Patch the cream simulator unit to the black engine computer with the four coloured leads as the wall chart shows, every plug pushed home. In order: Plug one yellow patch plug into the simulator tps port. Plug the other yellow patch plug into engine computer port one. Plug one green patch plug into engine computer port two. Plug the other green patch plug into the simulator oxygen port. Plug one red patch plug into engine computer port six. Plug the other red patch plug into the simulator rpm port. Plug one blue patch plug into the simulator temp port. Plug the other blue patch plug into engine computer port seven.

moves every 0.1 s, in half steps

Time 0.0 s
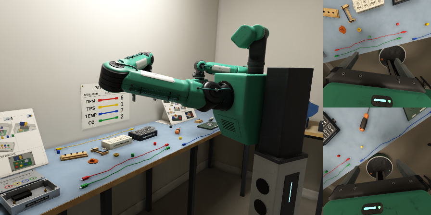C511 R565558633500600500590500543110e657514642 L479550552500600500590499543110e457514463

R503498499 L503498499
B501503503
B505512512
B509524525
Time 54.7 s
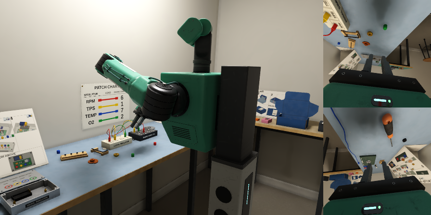C511 R551589657531571564410500543031e623528632 L465589555454571446576500435026e439505520

B492476500
B489467500
B485458500
B482451500
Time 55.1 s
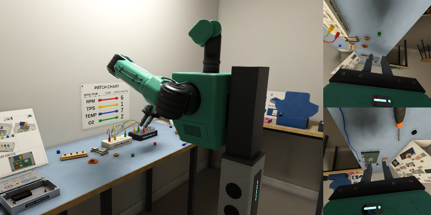C511 R565589665531571564410500543031e636528639 L479589563454571446576500435026e451505527

B481445500
B479440500
B478437500
B477435500
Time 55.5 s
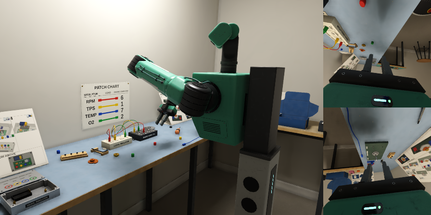C511 R588589679531571564410500543031e658528653 L502589577454571446576500435026e473505541

L501498496 B477435500
B477435500
B478438500
B480443500
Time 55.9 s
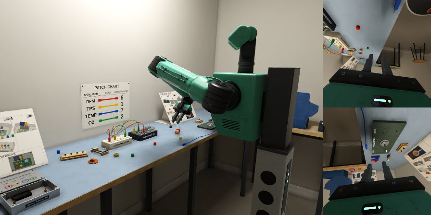C511 R610589692531571564410500543031e682528668 L524589590454571446576500435026e498505555

B482450500
B484456500
B488465500
B491473500
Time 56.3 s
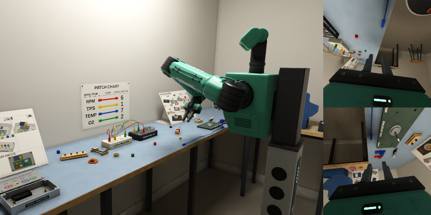C511 R628589703530571564410500543031e699528678 L543589601454571446576500435026e514505565

B494483500
hold
hold
hold
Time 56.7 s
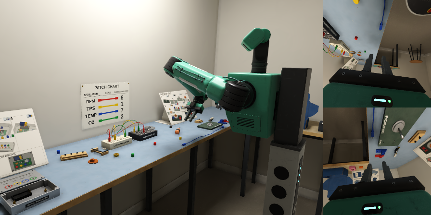C511 R630589704531571564410500543031e703528681 L545589602454571446576500435026e518505568

hold
hold
hold
hold
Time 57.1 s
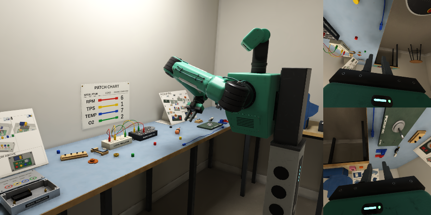C511 R631589704531571564410500543031e704528680 L545589603454571446576500435026e519505568

hold
hold
hold
hold
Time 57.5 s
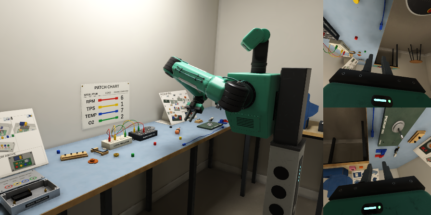C511 R630589704531571564410500543031e703528680 L545589602454571446576500435026e519505568

R501526496 L501528498
R502558494 L501558496500498500500
R501586496 L501586498
R501598496 L501598498500498500500e509564524
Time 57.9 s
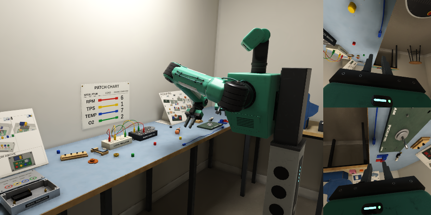C511 R631603704531571564410500543031e701530682 L545603602455570446577500436026e519512570

R502592494e470526513 L501594496500498500500e511562523
R503576492 L501578496502498501500e511554518
R502556494 L501556496
R501536496e490522503 L501538496e503520503
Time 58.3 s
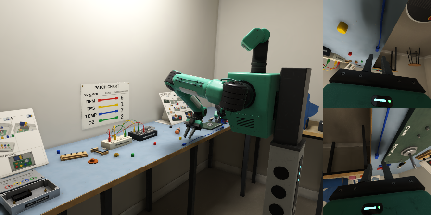C511 R631617704531570564410500543031e695534684 L545617602455570445577500437026e521523574

R501518496 L501518498e501516503
Le501512503
hold
hold
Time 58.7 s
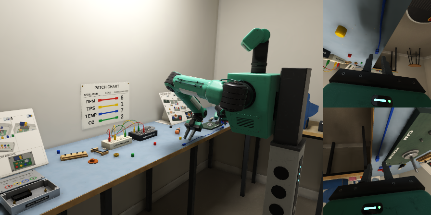C511 R631620703530571564410500543031e695536684 L545620602455571445577500437026e521525575

R504510512 L486512485
R511524525 L476526473
R512530525 L476534473
R508528520 L484532480
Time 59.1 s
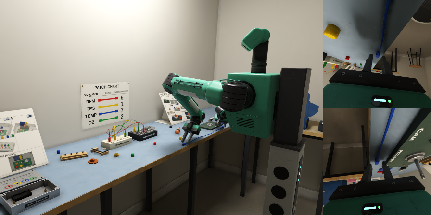C511 R633625708531571564410500543031e695537684 L541625598455571445577500437026e518528573

R507524511 L491526484500498500500
R504516506 L495516490
R502506501 L496512492
hold
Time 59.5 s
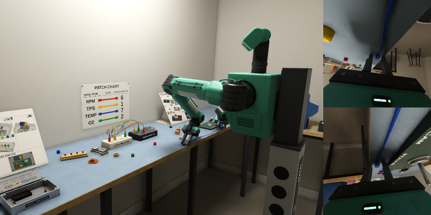C511 R634627709530570564410500543031e694538684 L541627597455570445578500437026e517530572

R502504501500500500469 L496512492501500498475
hold
R499504502499500502500 L496512494
hold
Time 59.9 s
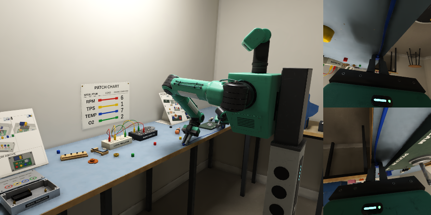C511 R635627709531570564410500544011e694538684 L541627597456571445578500437011e517530572

hold
hold
hold
R494476500 L499484497e502484501
R492446497 L500452500502500501500e498462495
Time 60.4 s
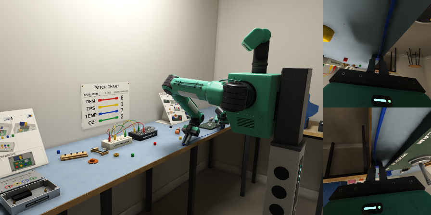C511 R634626709531571564410500543011e695538684 L540626597456571445578500437011e517529572

R495412490498502506500 L505414504506496500500e494436487
R495392484495504509500 L511392504511492499500
R493384483491508514500 L511386506517490499500
R484386484489510515500 L504388508521488501500
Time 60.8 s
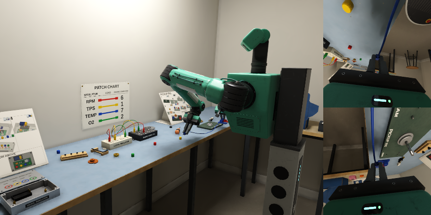C511 R632606707528575560411496546011e704534680 L542606599458575449581504441011e514514567

R470396481486510516500 L491396508523484501500e481424456
R453402478485510518500 L477404507523484500500e478428448
R436416472485510518500 L462418506523484500500
R421430467485510518500 L450432504525486500500
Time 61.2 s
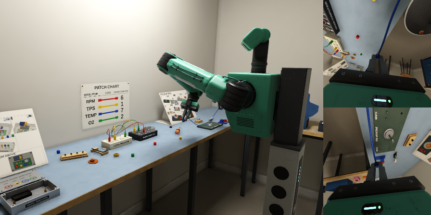C511 R623586703521584549416490553011e703529680 L537586601463583458587514452011e508499555

R409450463488510517500 L438450502523486500500
R401460462487512519500 L430462501523486500500
R399468461485512518500e420472525 L428470501523484500500
R397472461485510520500e417470520 L428472501525484500500e471486437
